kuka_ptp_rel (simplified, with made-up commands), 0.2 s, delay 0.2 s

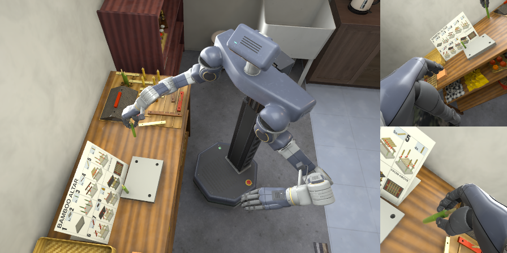R joints 43 53 -54 105 19 -105 58, 532 -266 241, 7 9 -99, 81 -59 0, 8, tips 15 36 124, 23 59 125, 6 59 125, -10 43 56, -22 42 51. L joints 100 70 -38 101 113 -104 -31, 313 409 395, 19 -15 -97, -77 60 -24, 96, tips 15 12 123, 21 -106 124, 4 -106 125, -13 -107 122, -28 -104 102. Torso joints 623. Base. Camera 683 496 1374, -30 -44 -85, -83 56 0

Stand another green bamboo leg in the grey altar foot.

R: PTP_REL {A1 -8.61, A2 2.01, A3 -1.36, A4 -6.16, A5 -1.53, A6 0.10, A7 3.49}
R: GRIP(0.0)
